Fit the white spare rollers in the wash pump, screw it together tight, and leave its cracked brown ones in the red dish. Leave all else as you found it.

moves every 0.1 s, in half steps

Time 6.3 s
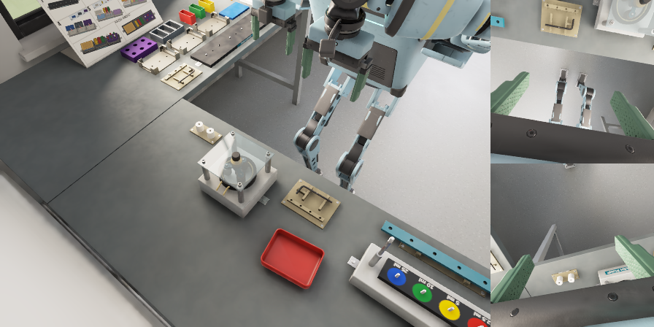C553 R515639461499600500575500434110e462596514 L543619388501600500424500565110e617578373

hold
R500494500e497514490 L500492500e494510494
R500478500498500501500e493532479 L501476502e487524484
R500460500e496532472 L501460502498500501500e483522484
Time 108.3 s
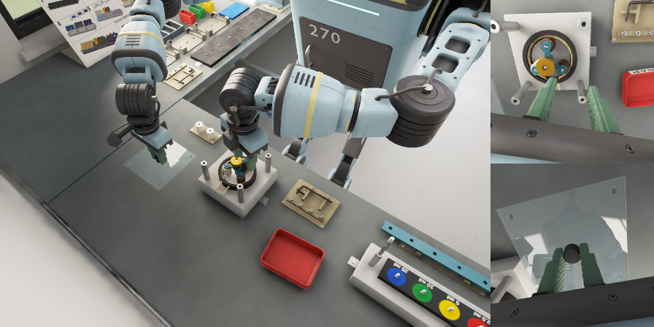C553 R434681390499600501421499562021e445599461 L495661372500600500556500417042e571604354

R483566502 L465510557500570500500
R491556500 L474520541500568500500
R498548501 L486532524500564500500
R500528500 L494524510500540500500
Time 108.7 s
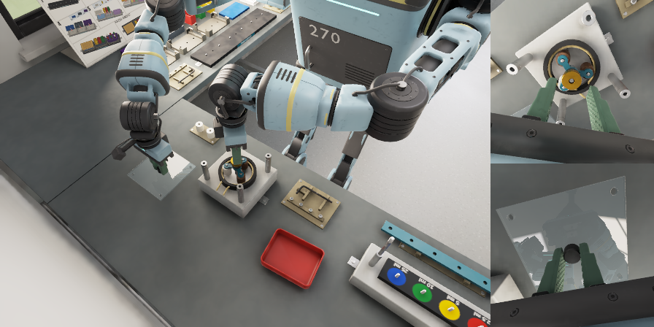C553 R432693390499600501421499561021e446607459 L490666380501600500510500400042e565607360

hold
hold
hold
R500504500 L500512500
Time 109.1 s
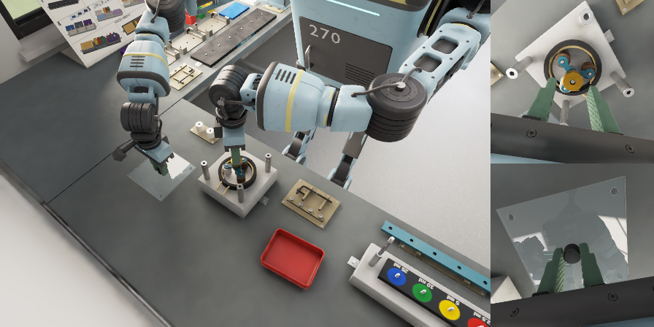C553 R432693390499600500421499561021e446608459 L490666380500600500508500400041e564607360

R500508500 L500524500
R500510500 L500526500
R500508500 L500522500
R502510499 L500516500e500502500
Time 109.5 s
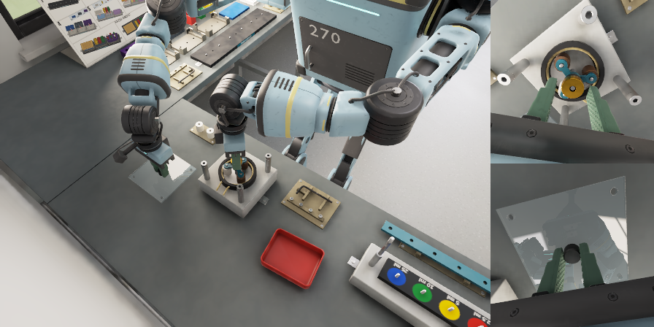C553 R432695390499600501421499561021e446609459 L490672380501600500508500400041e564610360

R500510500 L500512500e500498500
R500510500 L500510500
R500508500 L500510500
hold
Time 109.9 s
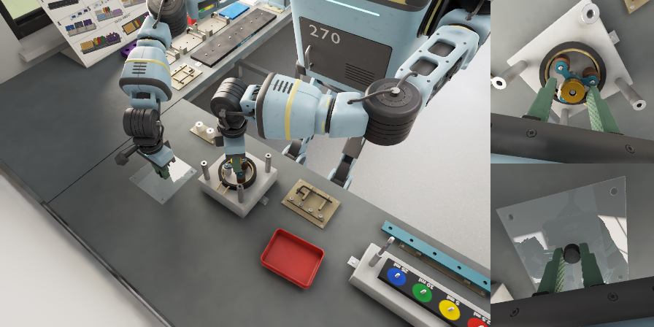C553 R432697390498600501421498561021e447610458 L490674380501600500508500400041e564610361

L500502500
hold
hold
R500500500500500500515 L500500500500500500460
L500500500500500500460
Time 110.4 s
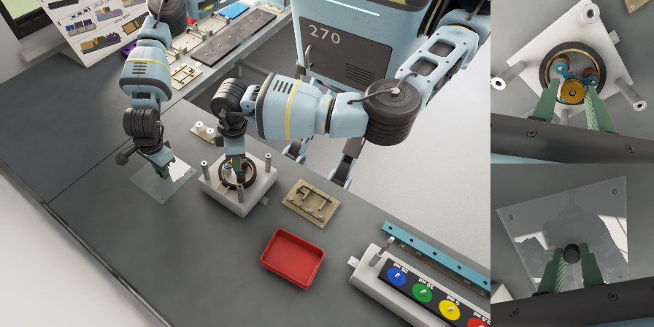C553 R432697390498600501421498561028e447610458 L490674380500600500508500400029e564610361

L500500500500500500465
hold
R500498500 L500500500500492500500
R500484500 L500500500500454500500
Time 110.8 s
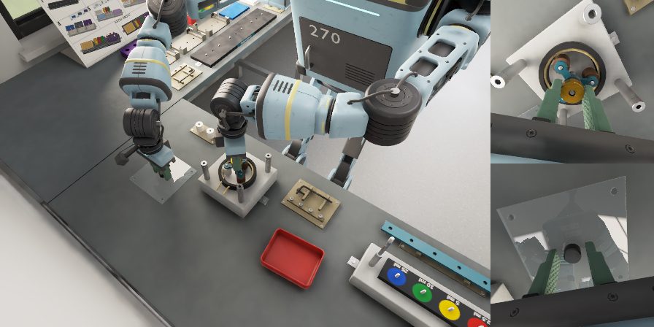C553 R432697390499600501421498561036e447610458 L490674380500600500515500401028e564611361

R500470500 L500500500500410500500
R500464500 L500500500500390500500
R500466500 L500500500500388500500e502500499
R500474500 L500500500500388500500
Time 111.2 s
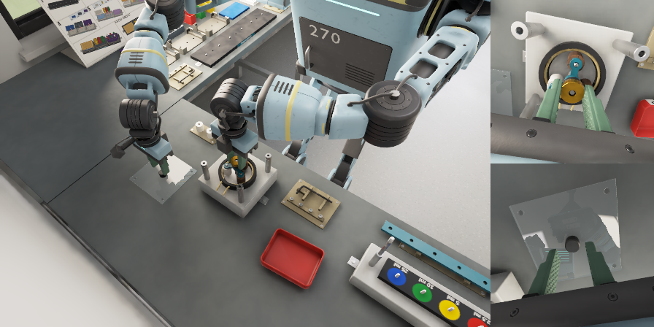C553 R432689390498600500421499561036e446606460 L490674380500600500582500443028e564612361

L500500500500388500500
L500500500500388500500
L500500500500386500500e500502500
L500500500500386500500
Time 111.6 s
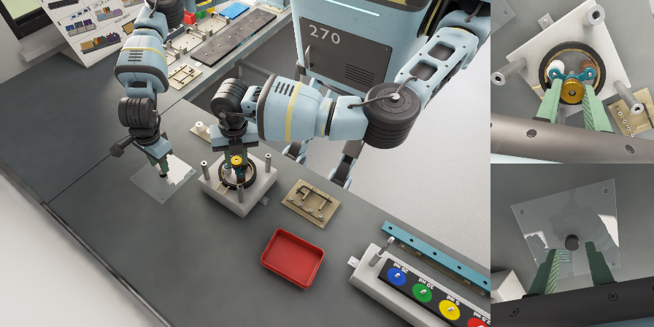C553 R432689390499600501421499561036e445606460 L490674380500600500597500525028e564613361

L500500500500388500500
L500500500500388500500
L500500500500388500500e501504502
L500500500500388500500
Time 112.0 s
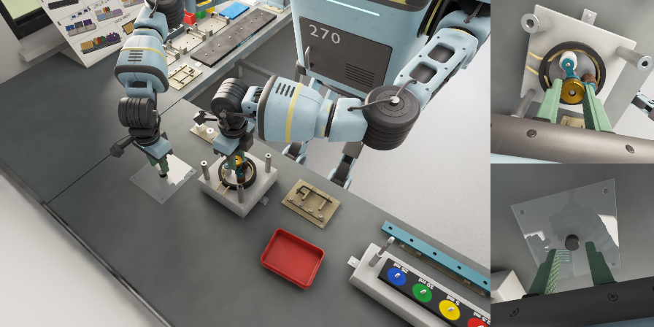C553 R432689390499600500421499561036e445606460 L490674380500600500545500590028e565615361

L500500500500388500500
L500500500500388500500
L500500500500386500500e500504500
L500500500500386500500
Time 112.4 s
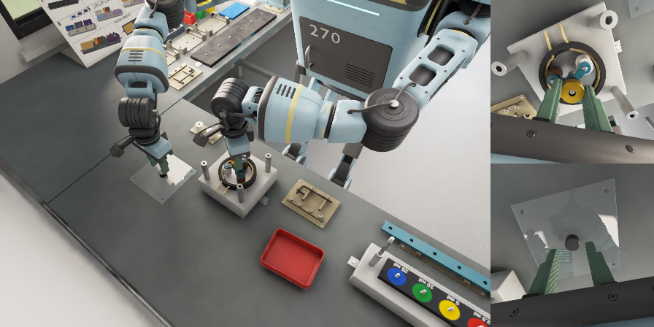C553 R432689390499600501421499561036e446606460 L490674380500600500461500592028e565616361

L500500500500384500500
L500500500500382500500
L500500500500382500500e499508503
L500500500500382500500
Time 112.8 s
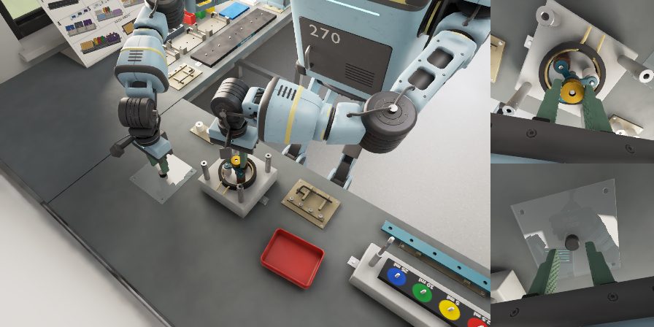C553 R432689390499600501421499561036e446606460 L490674380500600500404500527028e565619362

L500500500500382500500
L500500500500382500500
L500500500500382500500e500510504
L500500500500396500500
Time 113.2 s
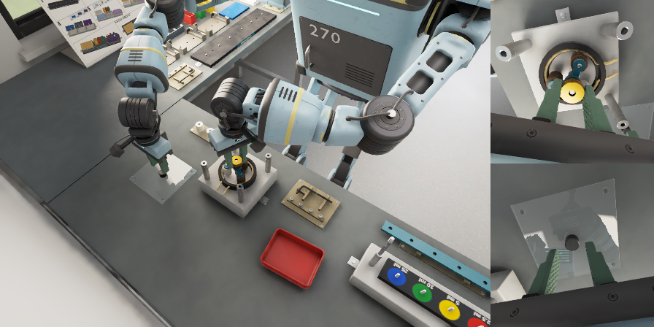C553 R432689390499600500421499561036e446606460 L490674380500600500418500443028e565622363

L500500500500442500500
L500500500500482500500
hold
hold
L500500500500500500510
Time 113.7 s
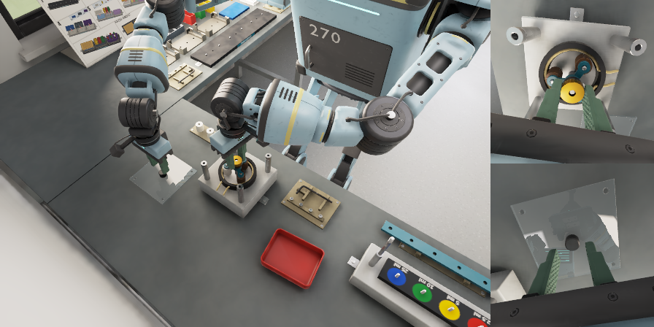C553 R432689390499600501421499561036e446606460 L490674380500600500428500430028e565623363

hold
hold
hold
L500500500500516500500
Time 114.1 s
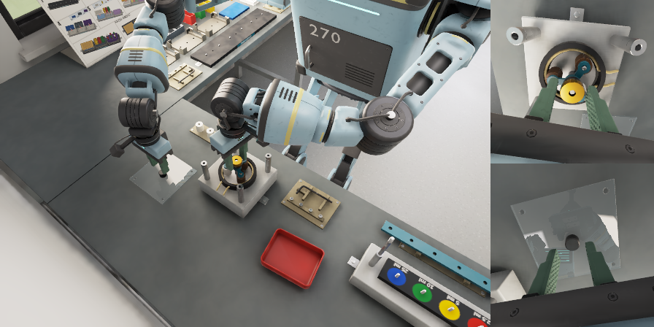C553 R432689390499600501421499561036e446606460 L490674380500600500428500430038e565623363

L500500500500560500500
L500500500500600500500e499484494
L500500500500614500500
L500498500500618500500
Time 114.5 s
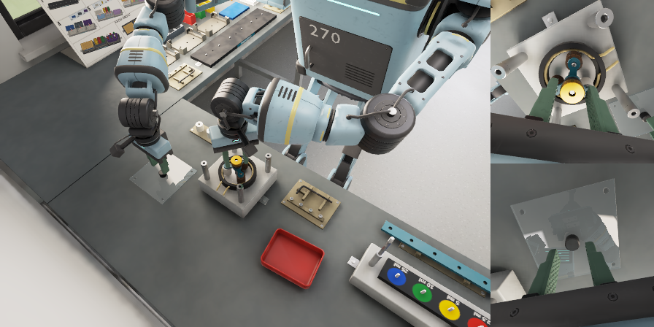C553 R432689390499600501421499561036e446606460 L490674380500600500401500487038e565620362

L500498500500618500500
L500500500500618500500e498484496
L500500500500618500500
L500500500500618500500
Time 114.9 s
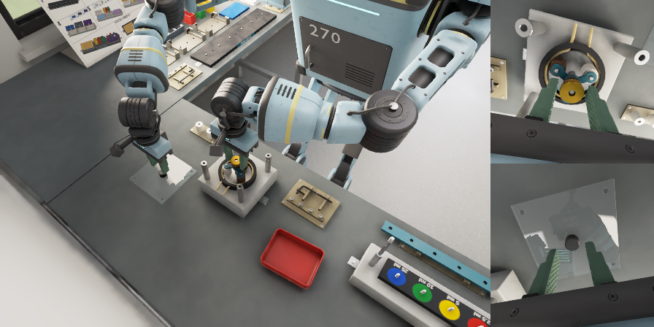C553 R432689390499600500421499561036e446606460 L490673380500600500428500569038e565618362

L500502500499616498500
L500500500500614500500e498484496
L500498500500612500500
L500500500500612500500
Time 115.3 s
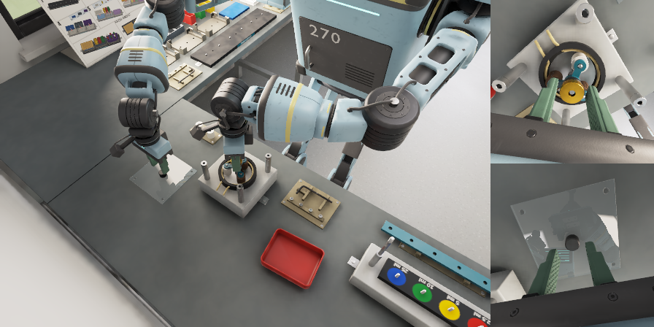C553 R432689390499600501421499561036e446606460 L490674380500600500507500600038e565615361

L500500500500612500500
L500500500500614500500e499488498
L500500500500614500500
L500500500500612500500
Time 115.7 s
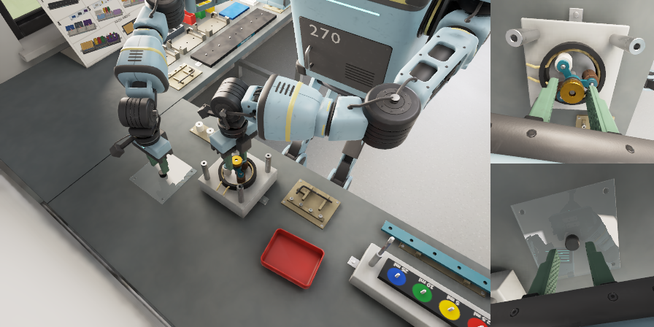C553 R432689390499600500421499561036e446606460 L490674380500600500580500560038e565613361

L500500500500612500500
L500500500500612500500e499490498
L500500500500612500500
L500500500500612500500
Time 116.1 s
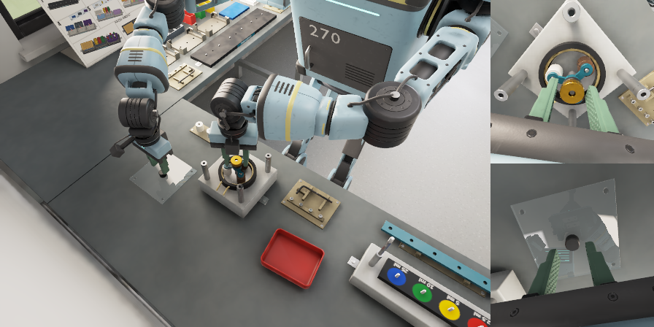C553 R432689390499600501421499561036e445606460 L490674380500600500598500479038e564612361

L500500500500612500500
L500500500500614500500e500490500
L500500500500612500500
L500500500500612500500
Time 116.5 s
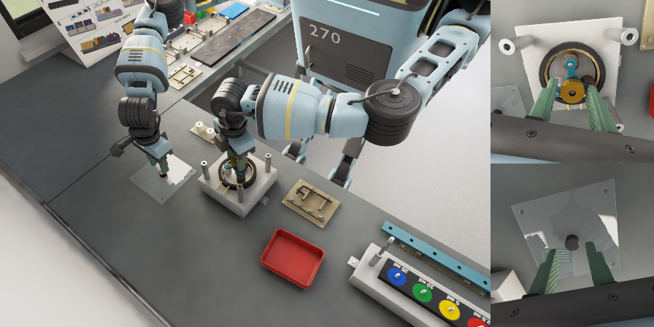C553 R432688390499600500421499561036e446605460 L490673380501600500548500412038e564611361

L500500500500592500462
L500498500501546502500
hold
hold
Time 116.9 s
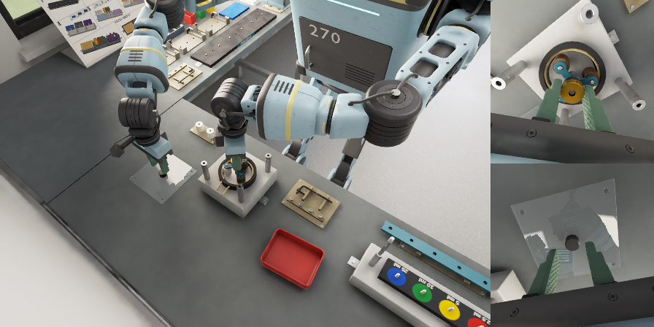C553 R432689390499600501421499561036e446606460 L490674380500600500508500400029e564611361

L500500500500478500500
L500500500500434500500e498496501
L500500500500400500500
L500500500500390500500
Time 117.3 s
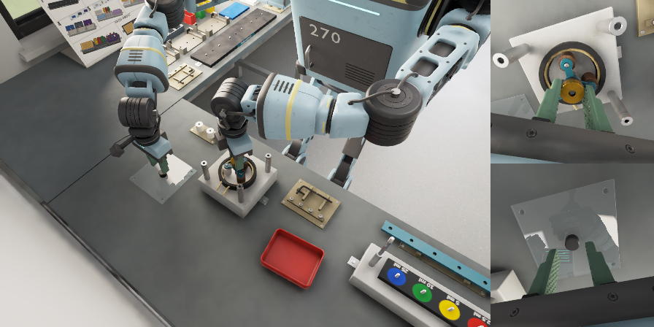C553 R432689390499600500421499561036e446605460 L490674380500600500550500413029e564611361

L500500500500388500500e500504500
L500500500500388500500
L500500500500386500500
L500500500500388500500e500504500
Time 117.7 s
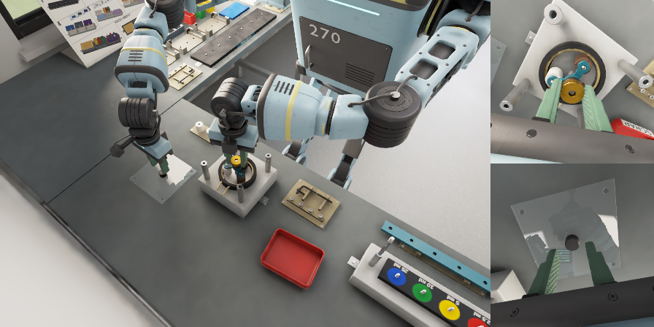C553 R432689390499600501421499561036e446606460 L490674380500600500598500481029e564613361

L500500500500388500500
L500500500500386500500
L500500500500386500500e501504502
L500500500500388500500
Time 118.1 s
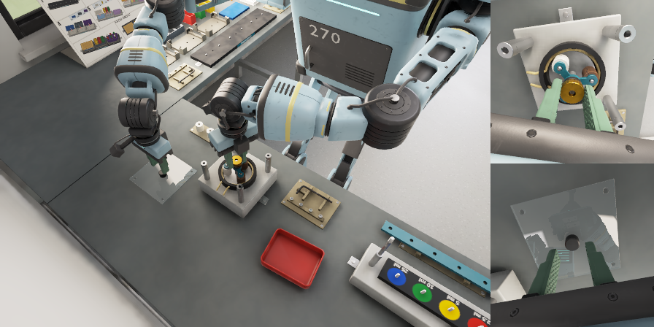C553 R432689390499600501421499561036e446606460 L490674380500600500579500562029e564614361

L500500500500388500500
L500500500500388500500
L500500500500388500500e500504500
L500500500500388500500
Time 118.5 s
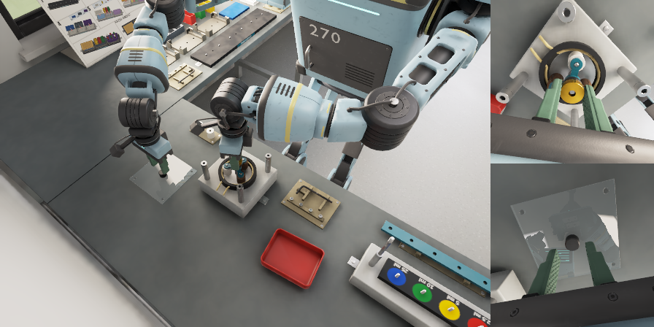C553 R432689390499600501421499561036e446606460 L490674380501600500505500600029e565615361

L500500500500388500500
L500500500500386500500
L500500500500384500500e501506502
L500500500500382500500
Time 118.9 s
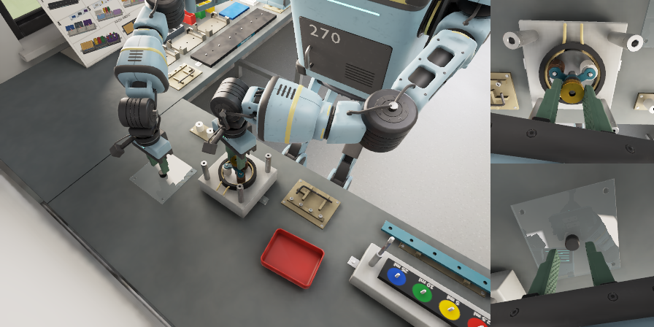C553 R432689390499600501421499561036e446606460 L490673380501600500427500569029e565617362

L500500500500380500500
L500500500500382500500e501510502
L500500500500382500500
L500500500500382500500
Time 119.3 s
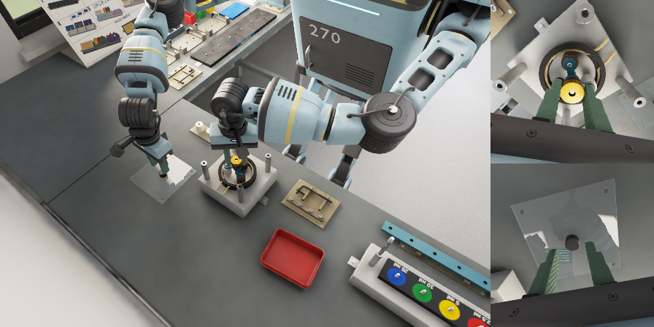C553 R432689390499600501421499561036e446606460 L490673380500600500401500485029e565620362

L500500500500382500500
L500500500500412500500e499506503
L500500500500460500500
hold
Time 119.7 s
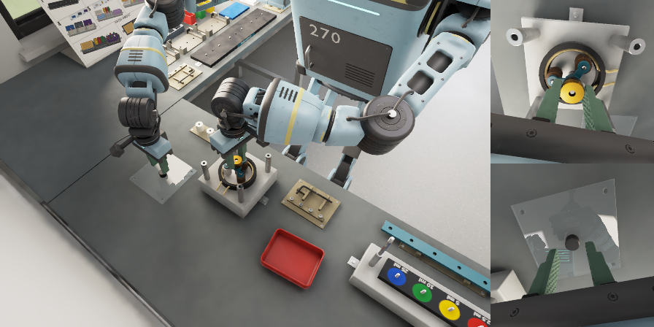C553 R432689390499600500421499561036e446605460 L490673380500600500428500430029e565622363

hold
L500500500500500500510
L500500500500500500509
hold
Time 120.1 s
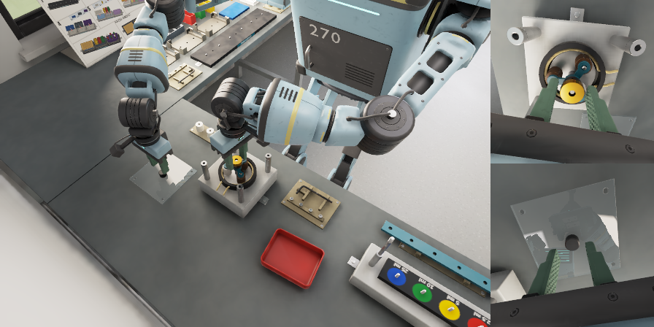C553 R432689390499600501421499561036e446606460 L490673380500600500429500430038e565622363

hold
L500500500500502500500
L500500500500532500500
L500500500500580500500
L500500500500608500500
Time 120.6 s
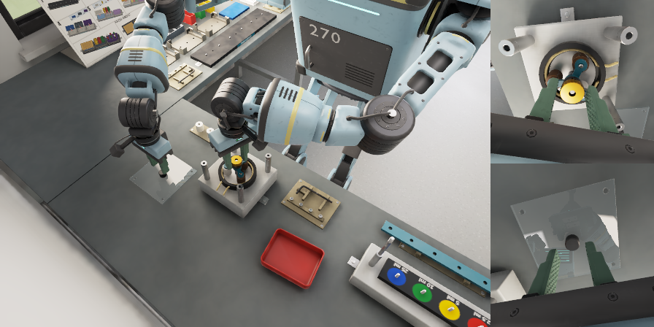C553 R432689390499600501421499561036e446606460 L490673380500600500411500454038e565621363

L500498500500616500500e497482495
L500498500500618500500
L500500500500620500500
L500500500500618500500
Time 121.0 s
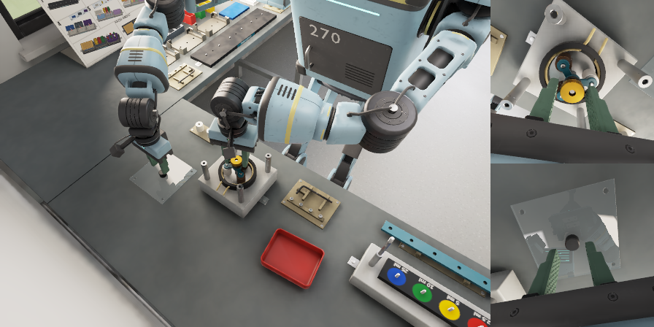C553 R432689390499600501421499561036e446606460 L490673380500600500408500540038e565618362

L500500500500618500500e498484496
L500500500500618500500
L500500500500614500500
L500500500500612500500
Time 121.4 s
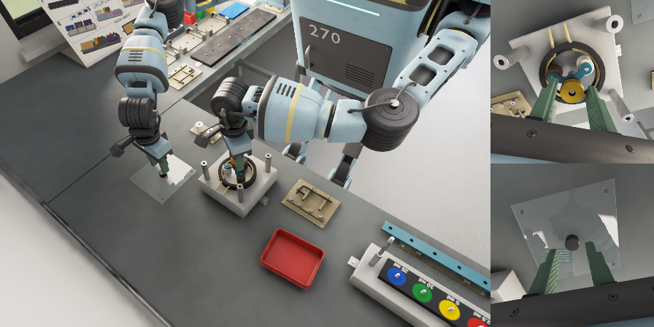C553 R432689390499600501421499561036e446606460 L490673380500600500473500596038e565616361

L500500500500612500500e499488498
L500500500500614500500
L500500500500614500500
L500500500500612500500e499490498
